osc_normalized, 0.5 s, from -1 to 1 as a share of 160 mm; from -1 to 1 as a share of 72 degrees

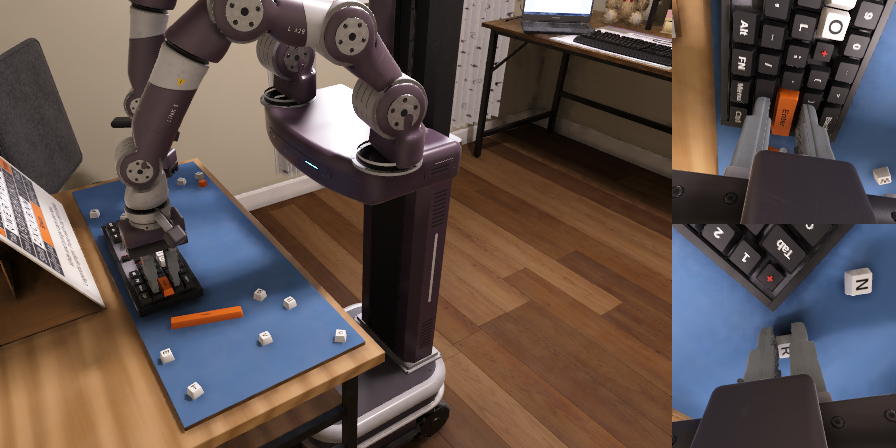R 399 -180 791, 6 8 -100, 78 -62 0, 14. L 478 115 810, 1 1 -100, -100 3 -1, 25. Base. Camera 623 906 1399, -45 -71 -54, -84 54 -1

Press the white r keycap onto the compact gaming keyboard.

[0.005, 0.007, 0.133, 0.002, 0.005, -0.018, 0.75, -0.031, 0.036, 0.079, -0.004, -0.004, 0.021, 0.47, 0.000, 0.000, 0.000]
